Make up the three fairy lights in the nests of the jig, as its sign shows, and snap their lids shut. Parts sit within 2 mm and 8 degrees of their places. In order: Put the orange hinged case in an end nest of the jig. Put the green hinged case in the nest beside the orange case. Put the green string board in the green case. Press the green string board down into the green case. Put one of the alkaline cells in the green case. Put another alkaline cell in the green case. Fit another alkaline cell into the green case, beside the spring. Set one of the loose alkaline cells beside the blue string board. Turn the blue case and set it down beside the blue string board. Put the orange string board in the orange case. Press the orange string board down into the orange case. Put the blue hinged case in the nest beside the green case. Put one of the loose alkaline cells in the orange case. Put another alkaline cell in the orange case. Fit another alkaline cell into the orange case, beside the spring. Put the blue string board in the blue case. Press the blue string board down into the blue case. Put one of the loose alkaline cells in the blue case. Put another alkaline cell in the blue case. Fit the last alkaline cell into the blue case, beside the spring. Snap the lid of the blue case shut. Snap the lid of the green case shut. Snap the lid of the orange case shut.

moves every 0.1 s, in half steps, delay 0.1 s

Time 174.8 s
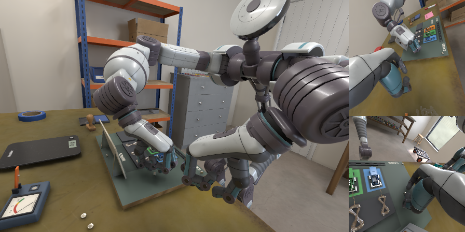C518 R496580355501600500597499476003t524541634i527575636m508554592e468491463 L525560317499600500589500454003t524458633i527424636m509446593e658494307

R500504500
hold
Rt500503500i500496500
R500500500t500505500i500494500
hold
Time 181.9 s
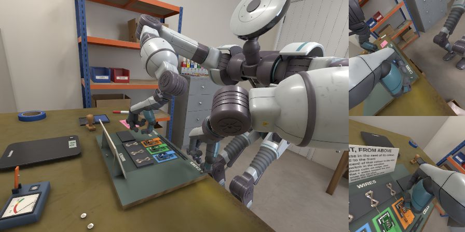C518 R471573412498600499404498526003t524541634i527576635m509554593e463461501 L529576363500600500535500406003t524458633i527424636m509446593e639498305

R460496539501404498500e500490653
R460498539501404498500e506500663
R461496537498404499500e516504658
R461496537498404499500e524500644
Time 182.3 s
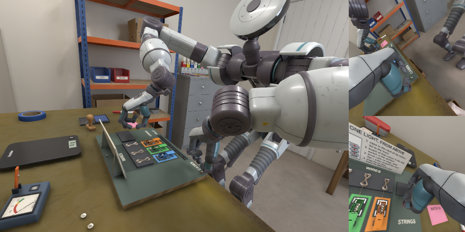C518 R463572419499600501408499461003t524541634i527576635m509554593e465459531 L529575363499600500535500406003t524458633i527424636m509446593e639498305

R464496532498414499500
R470496526499432497500
R476498520499444497500
R480498518499450497500e517476527
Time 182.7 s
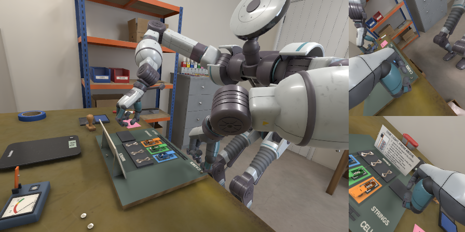C518 R456571425499600501442500418003t524541634i527576635m509554593e469456546 L529575363500600500535500406003t524458633i527424636m509446593e639498305

R481498516499456497500e510492522
R483498513499464497500e505502519
R489498507498478499500e502506513
R496500502e501502506
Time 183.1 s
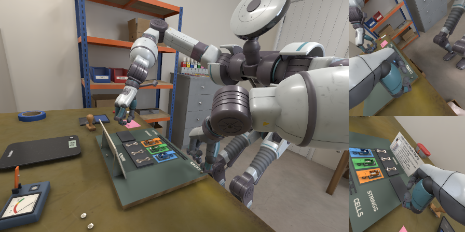C518 R452571428500600500468500405003t524541634i527576635m509554593e471455550 L529575363500600500535500406003t524458633i527424636m509446593e639498305

R500500500500498500500e501502503
hold
hold
L505512503500502500500
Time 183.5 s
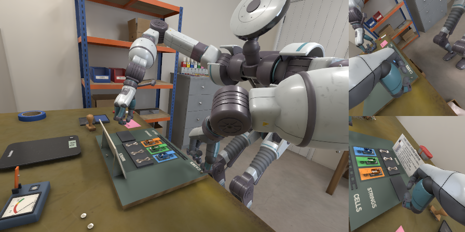C518 R452571428500600500470500405003t524541634i527576635m509554593e471456550 L529575362500600500535500406003t524458633i527424636m509446593e639498305

L511526505500504500500
L511530505500504500500
L508524502
L503514502
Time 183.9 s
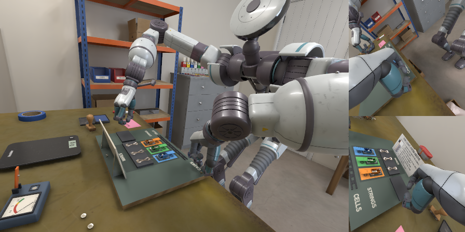C518 R452571428500600500470500405003t524541634i527576635m509554593e471456550 L531580363500600500533500406003t524458633i527424636m509446593e639500305

hold
hold
Lt500498500i500502500
Lt500495500i500506500
hold
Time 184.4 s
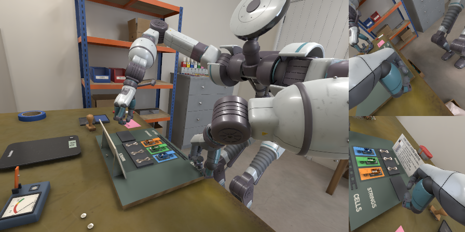C518 R452571428500600500470500405003t524541634i527576635m509554593e471456550 L531581363500600500533500406001t524457633i527425636m509446593e639500305

Lt500496500i501506500
Lt500497500i501506500
Lt500497500
Lt500496500
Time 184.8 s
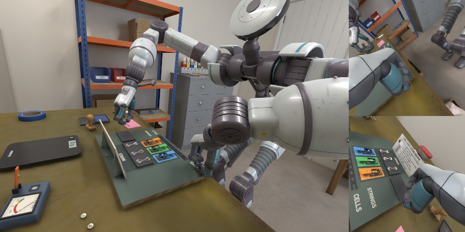C518 R452571428500600500470500405003t524541634i527576635m509554593e471456550 L531581363500600500533500406000t524453634i528433636m509446593e639500305

Lt500498498i500503498m500500499
Lt501496497i501505496m500500496
Lt502494496i502507495
Lm500500496
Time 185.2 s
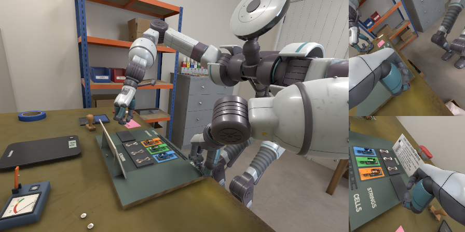C518 R452571428500600500470500405003t524541634i527576635m509554593e471456550 L531581363500600500533500406000t524453634i528433636m509446591e639500305

L500498500t501492496i501507496m500500496
L497486501500498500500m500500496
L493474503500490500500m500500496
L482472510500470500500e509482501
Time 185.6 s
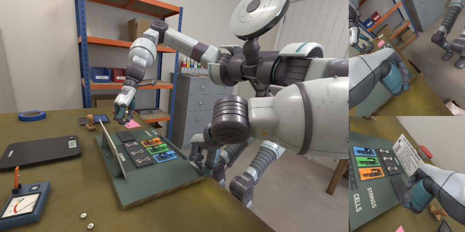C518 R452571428500600500470500405003t524541634i527576635m509554593e471456550 L531579363500600500534500406000t524453633i528433636m509446586e640500305

L472482518500450500500m500500496e509478501
L466492521500440500500e504474500
L465496523500440500500m500500496e497476501
L465496523499440502500e493474500
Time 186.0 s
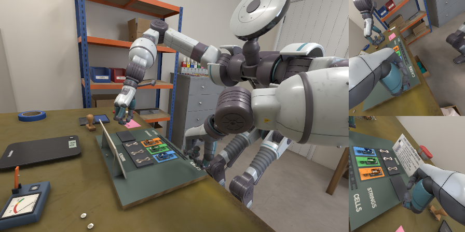C518 R452571428500600500470500405003t524541634i527576635m509554593e471456550 L525576367500600500564499423000t524453634i527433636m509446582e640495305

L468498522499442502500m500499498e486480501
L469500523499442502500e484508499
L468498522499442502500e479534499
L466500524499440502500e476554497
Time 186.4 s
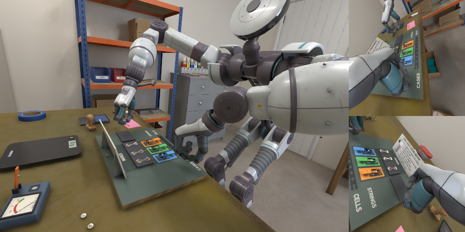C518 R452571428500600500470500405003t524541634i527576635m509554593e471455550 L518575371501600499589499455000t524453633i527433636m509445579e636495305

L462498524499436502500e463568499
L460498527499432502500e447582503
L456496529499426502500e423576507
L452496532498418503500e390558515
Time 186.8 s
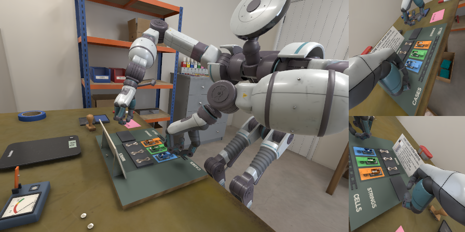C518 R452571428500600500470500405003t524541634i527576635m509554593e471455550 L511575376501600500600499498000t524453633i527433636m509445579e625509305

L450496532496414502500e364538522
L454498533497420501500
L462504528497436501500
L477518519497460501500
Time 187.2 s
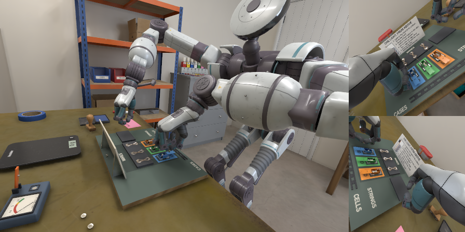C518 R452571428500600500470500405003t524541634i527576635m509554593e471455550 L501574382500600501586500552000t524453633i527433636m509445579e601516311

L489522507496480500500
L497516501
hold
hold
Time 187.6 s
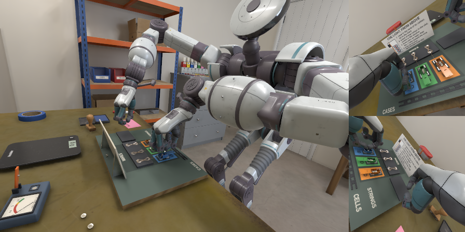C518 R452571428500600500470500405003t524541634i527576635m509554593e471455550 L499577384500600500578501563000t524453633i527433636m509445579e595519313

hold
L500502500503502495500
L501506498506504490500
L501510498502504497500e504496498
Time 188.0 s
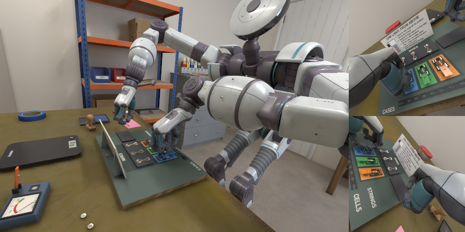C518 R452571428500600500470500405003t524541634i527576635m509554593e471455550 L499578384503600502579497561000t524453633i527433636m509445579e595519313

L501512498496502507500e506502499
L500508500496500510500
L498504499
hold
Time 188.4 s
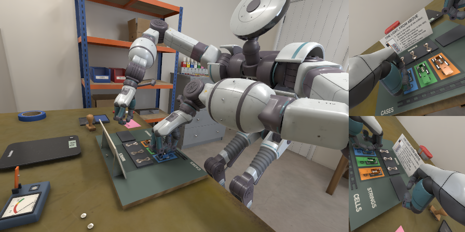C518 R452571428500600500470500405003t524541634i527576635m509554593e471455550 L499579384499600500579501561000t524453633i527433636m509445579e597520312

Lt501494497i501506497
Lt500498499i500502499
Lt500501500i500499500
hold
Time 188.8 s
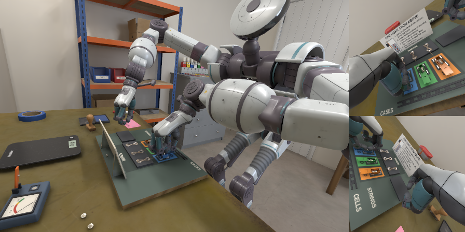C518 R452571428500600500470500405003t524541634i527576635m509554593e471455550 L499580384499600500579501561000t524453633i527433636m509445579e597520312

Lt500502500i500498500
Lt500503500i499495500m500501504
Lt500506500i499493500m500500507
Lm500500507
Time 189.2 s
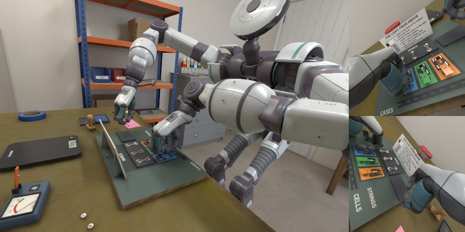C518 R452571428500600500470500405003t524541634i527576635m509554593e471455550 L499580384499600500579501561000t524457634i527428636m509446583e597520312

Lt501502500m500500508
Li500498500m500500507
Li500499499
hold
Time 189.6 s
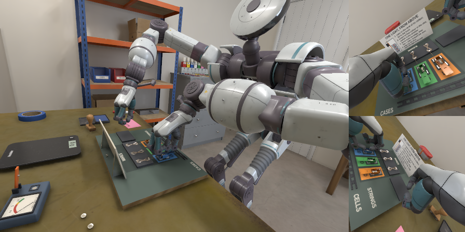C518 R452571428500600500470500405003t524541634i527576635m509554593e471455550 L499580384499600500579501561003t524459634i527425636m509445592e597520312

hold
Lm500500501
hold
L500496500
L497484501500502500500
L492470498500506500500
L473460490501518498500
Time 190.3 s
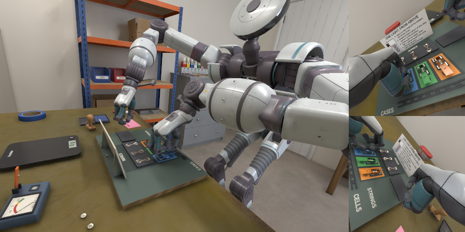C518 R452571428500600500470500405003t524541634i527576635m509554593e471455550 L499578384499600500580501560003t524459634i527425635m509445593e597518312

L451458484502532497500e504462493
L425452477505550496500e504456493
L407446471507562497500e500456496
L398442468507566500500e491460499
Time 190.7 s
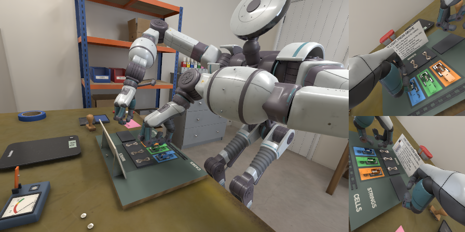C518 R452571428500600500470500405003t524541634i527576635m509554593e471455550 L488569380502600501593498537003t524459634i527425635m509445593e597510311

L396440467509568501500
L401446467510566499500e466466510
L403450466512562500500e452472517
L408464467515560498500
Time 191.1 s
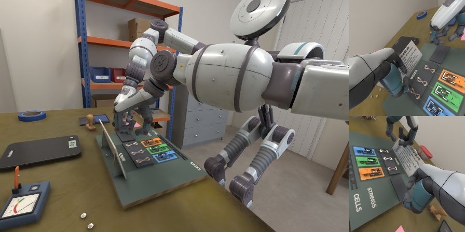C518 R452571428500600500470500405003t524541634i527576635m509554593e471455550 L468557374506600504599495491003t524459634i527425635m509445593e589503313

L410484463522558495500
L414502464523556493500
L420522470519556495500
L428540477514556497500
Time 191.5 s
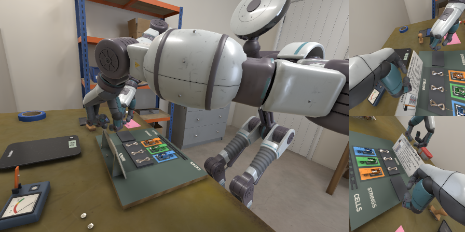C518 R452571428500600500470500405003t524541634i527576635m509554593e471455550 L451554367514598515588495452003t524459634i527425635m509445593e571510323

L433552483510556499500
L441554485506552501500
L450558490503546502500
L466552493502532501500
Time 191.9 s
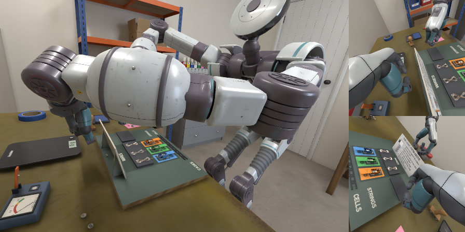C518 R452571428500600500470500405003t524541634i527576635m509554593e471455550 L438564364520597516563500423003t524459634i527425635m509445593e549517342

L483544497500518500500
L496526495
L499510497
L501500498497500501500
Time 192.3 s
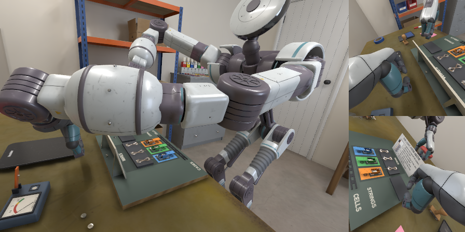C518 R452571428500600500470500405003t524541634i527576635m509554593e471455550 L435572363522596515554501416003t524459634i527425635m509445593e543518349

hold
hold
L507502507502500497500
L516506517506498490500
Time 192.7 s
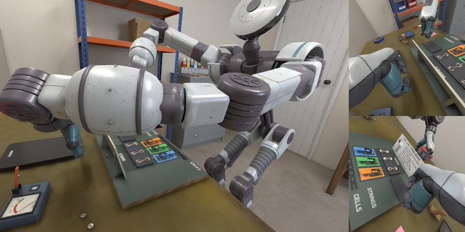C518 R452571428500600500470500405003t524541634i527576635m509554593e471455550 L435572363522597514554500416003t524459634i527425635m509445593e543518348

L531514530512494481500
L541518540515494476500
L541520537514494478500e516524486
L528514527512496484500
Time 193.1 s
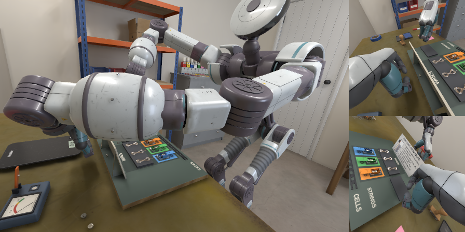C518 R452571428500600500470500405003t524541634i527576635m509554593e471455550 L442575370533592522556500417003t524459634i527425635m509445593e546523347

L515504514508498491500
L506502506
hold
hold
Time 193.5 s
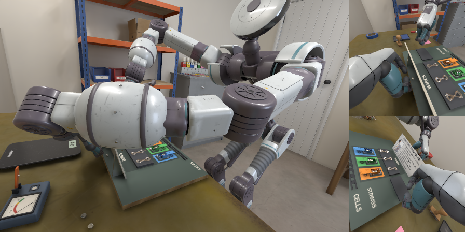C518 R452571428500600500470500405003t524541634i527576635m509554593e471455550 L445576373538589527558500418003t524459634i527425635m509445593e546524346

L507508504
L515516509
L523524512
L523526512
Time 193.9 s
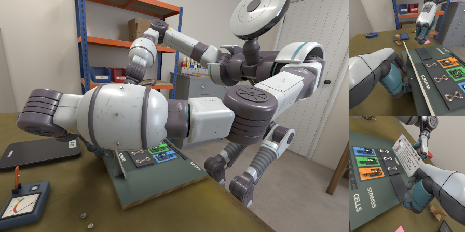C518 R452571428500600500470500405003t524541634i527576635m509554593e471455550 L447578374538589527558500418003t524459634i527425635m509445593e549527344

L515524509
L507518504
L502510501
hold
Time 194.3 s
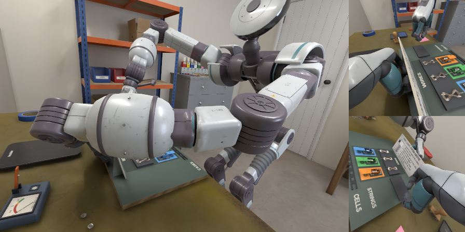C518 R452571428500600500470500405003t524541634i527576635m509554593e471455550 L450582376538589527558500418003t524459634i527425635m509445593e552530343

L500500500
Lt500498500i500501501
Lt500495500i501505501
Li501505500
Lt500496500i501506500
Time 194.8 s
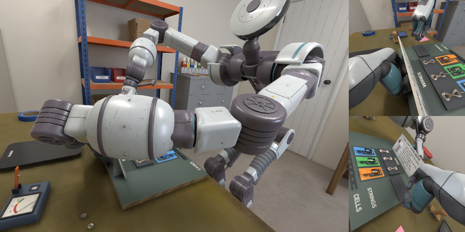C518 R452571428500600500470500405003t524541634i527576635m509554593e471455550 L450582376538588527558500418000t524456634i527427636m509445593e552530343

Lt499500500i500506500
Lt500499498i500502498m500500499
Lt501496497i501504497m500500496
hold
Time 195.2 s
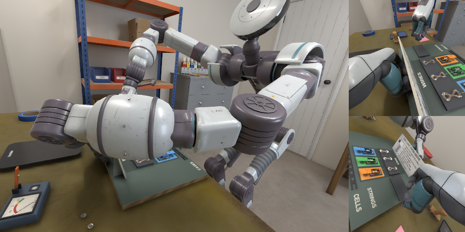C518 R452571428500600500470500405003t524541634i527576635m509554593e471455550 L450582376538589527558500418000t524456634i527430636m509445592e552530343

Lt501493497i501506497m500500496
Lt500495498i500504498m500500496
Lt500496499m500500496
L500496500m500500496
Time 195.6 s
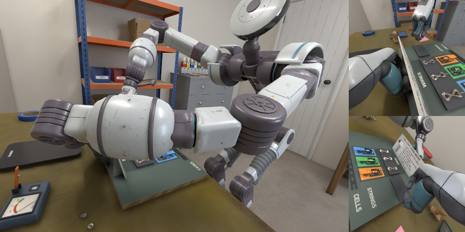C518 R452571428500600500470500405003t524541634i527576635m509554593e471455550 L450582376538588527558500418000t524455633i527430636m509445587e552530343

L501482498m500500496
L499464494
L496440479502500501500e499466490
L495422459504502505500e497456489
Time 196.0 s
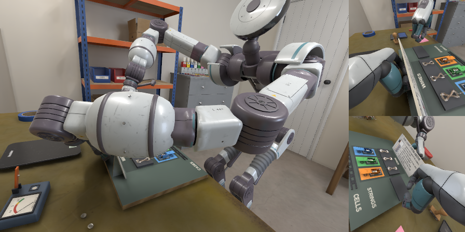C518 R452571428500600500470500405003t524541634i527576635m509554593e471455550 L450578375538589527558500418000t524455634i527430636m509445582e552526341

L498406442507504507500e500450488
L506404440507504507500
L530416448507504507500
L557438465507504507500t501495497m500500499
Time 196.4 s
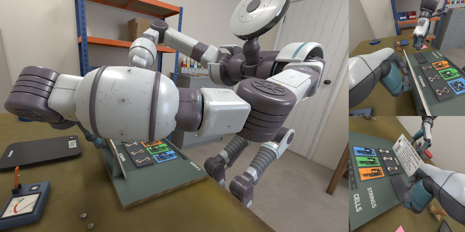C518 R452571428500600500470500405003t524541634i527576635m509554593e471455550 L450559364534589530556506417000t524455634i527430636m509445582e554518337

L589464482507502507500i501504498m500499498
L611488495507500504500t501494497i501505498e619528421
L618522499t501493497i501506497m500499498e621532429
L610546497502498497500i501507497e611532446
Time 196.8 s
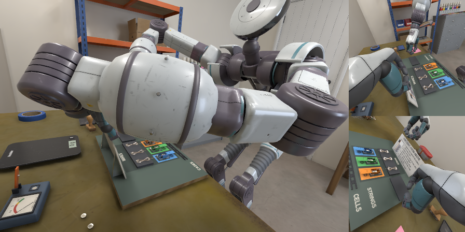C518 R452571428500600500470500405003t524541634i527576635m509554593e471455550 L468553361530590533554512417000t524455633i527430636m509444580e576522322

L595576490496498491500t501492496e591534462
L581590486491496488500m500500499e575528473
L568596485490496487500
L559588484491496488500
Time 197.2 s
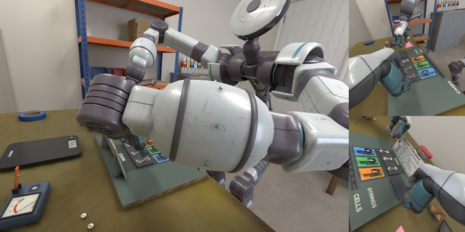C518 R452571428500600500470500405003t524541634i527576635m509554593e471455550 L487568359534589530557506418000t524455633i527430636m509444579e592528316

L540570489494498491500
L519550495t501495497i501505497
L504528498t501495498
L501518498t501497499i501503498m500500501
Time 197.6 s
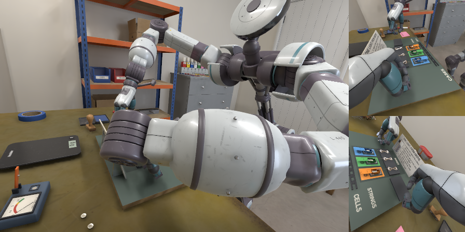C518 R452571428500600500470500405003t524541634i527576635m509554593e471455550 L494581357538588527558500418000t524455633i527430636m509444579e596532316

L500506500m500501502
L500502500t500497499
Lt500499500i500501500m500500499
Lt500500499i499500500
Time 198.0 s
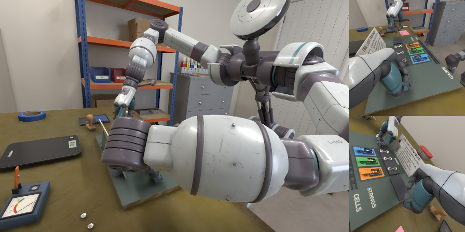C518 R452571428500600500470500405003t524541634i527576635m509554593e471455550 L494582357538588527558500418000t524455634i528430636m509445580e596533316

Lt500501499i499499500
Lt500502500i500498500
Lt500503500i500496500m500500503
Lt500504500i500495499m500501507
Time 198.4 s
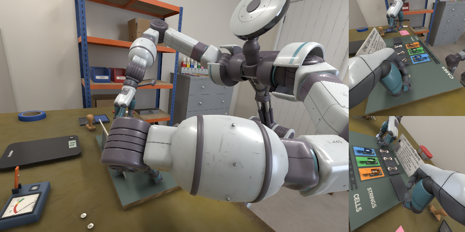C518 R452571428500600500470500405003t524541634i527576635m509554593e471455550 L494582357538588527558500418000t524456633i527429636m509444579e596533316

Lt500502500m500500507
Lm499500507
Lm499500507
Lm500501506
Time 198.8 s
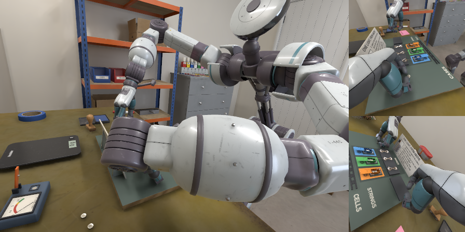C518 R452571428500600500470500405003t524541634i527576635m509554593e471455550 L494582357538588527558500418003t524459633i527425635m509445587e596533316

hold
Lm500500502
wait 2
L498492499
L497486498501504498500e488486500
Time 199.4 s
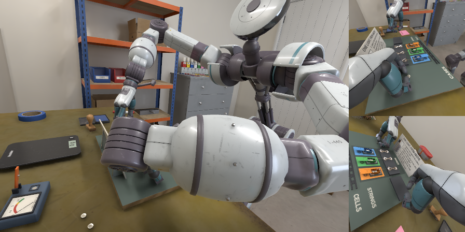C518 R452571428500600500470500405003t524541634i527576635m509554593e471455550 L494582357538588527558500418003t524459633i527425635m508445593e596533316

L494484501504516493500
L497488505506526487500
L498494508506528487500
L500496504506522490500
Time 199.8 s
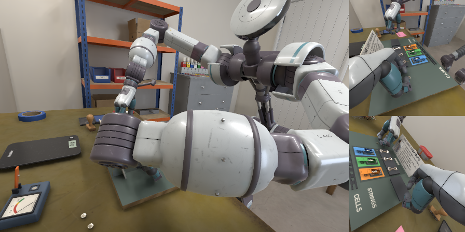C518 R452571428500600500470500405003t524541634i527576635m509554593e471455550 L494579357546585524548499412003t524459633i527425635m508445593e587531319

L501496503504512493500
hold
hold
L500502500
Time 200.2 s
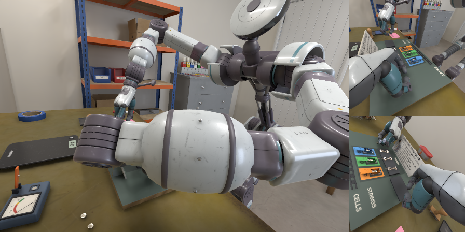C518 R452571428500600500470500405003t524541634i527576635m509554593e471455550 L494578357551583523541500409003t524459633i527425635m508445593e584531320

hold
hold
hold
L500502500
hold
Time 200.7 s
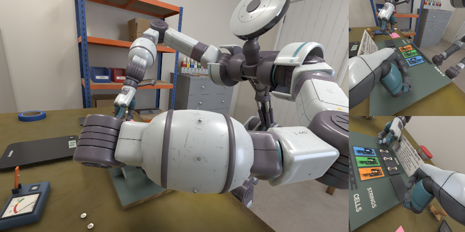C518 R452571428500600500470500405003t524541634i527576635m509554593e471455550 L494579357551583523541500409003t524459633i527425635m508445593e584531320

hold
hold
L506508501
L510518504
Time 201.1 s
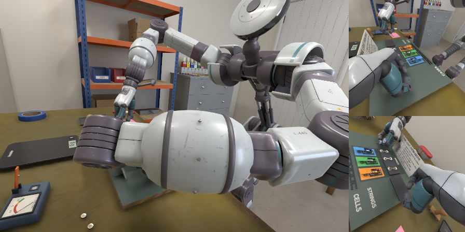C518 R452571428500600500470500405003t524541634i527576635m509554593e471455550 L494579358551583523541500409003t524459633i527425635m508445593e584531320

L510522504
L503518502
hold
L500504500
